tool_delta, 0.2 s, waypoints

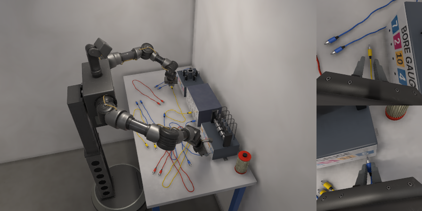R 258 1361 1011, 46 88 10, 20 0 -98, 13. L 57 1350 1750, 4 89 45, 100 0 -9, 26. Base. Camera 1413, -3 67 74, 100 4 0

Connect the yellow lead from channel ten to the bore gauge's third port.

R509500505500500500487 L500500500 B500500500
